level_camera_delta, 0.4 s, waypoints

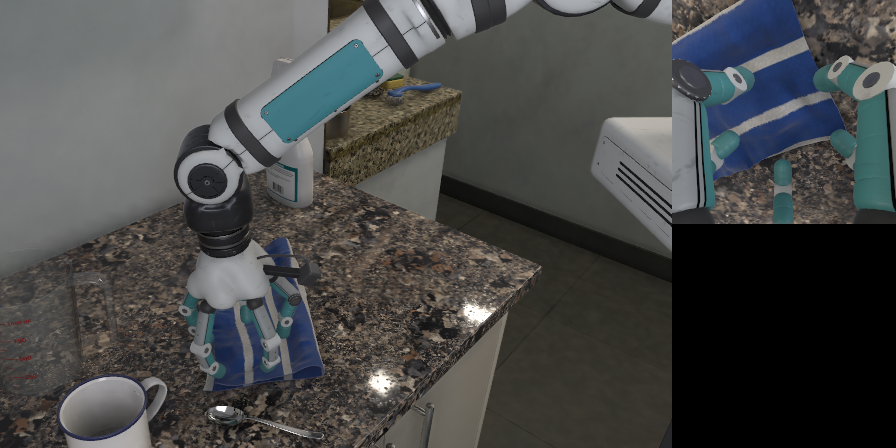R -95 545 615, 10 99 2, -92 11 -37, 87, tips 0 -50 147, 48 -16 147, 32 41 147, -32 42 147, -48 -16 147. Camera 583, 2 51 86, 100 -4 0

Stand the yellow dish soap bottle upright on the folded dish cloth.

R451429548496472511498t500501500i500500500m499499499r501500500l500500500
